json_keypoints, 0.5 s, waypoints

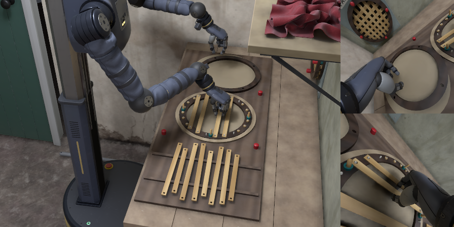R 507 19 31, -1 -14 -99, 100 -6 0, 6, tips 15 32 124, 16 60 126, 7 45 63, -10 43 56, -21 40 52. L 468 362 124, 0 0 -100, -100 6 0, 12, tips 15 -28 124, 15 -66 126, 6 -44 74, -10 -40 66, -21 -39 60. Base. Camera 541 -1525 1285, -12 76 -63, 99 15 -1
{"right": {"points": [508.7, 35.5, 149.9, 494.7, 19.8, 31.1, 520.2, 18.2, 31.1], "thumb": [15.5, 31.9, 124.4], "index": [15.6, 59.8, 125.7], "middle": [6.5, 45.0, 62.9], "ring": [-10.0, 42.9, 56.3], "little": [-20.9, 40.0, 52.0]}, "left": {"points": [468.0, 362.1, 244.3, 452.1, 363.3, 124.3, 483.8, 361.5, 124.3], "thumb": [15.2, -28.2, 124.3], "index": [15.4, -66.0, 125.9], "middle": [6.4, -43.9, 73.9], "ring": [-9.9, -40.5, 66.2], "little": [-21.4, -38.9, 59.5]}, "base": [0.0, 0.0, 0.000]}

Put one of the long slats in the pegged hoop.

{"right": {"points": [508.9, 36.8, 149.6, 492.9, 20.1, 30.9, 522.6, 18.2, 30.9], "thumb": [15.5, 28.2, 124.4], "index": [15.6, 63.4, 125.8], "middle": [6.5, 45.1, 62.9], "ring": [-10.2, 43.1, 55.8], "little": [-20.3, 39.9, 52.4]}, "left": {"points": [468.2, 361.1, 244.5, 451.9, 362.4, 124.5, 484.4, 360.6, 124.5], "thumb": [15.0, -28.1, 124.3], "index": [15.0, -66.2, 125.9], "middle": [6.3, -44.1, 73.6], "ring": [-9.9, -40.5, 65.6], "little": [-20.6, -39.0, 59.0]}, "base": [-0.1, 0.0, 0.000]}
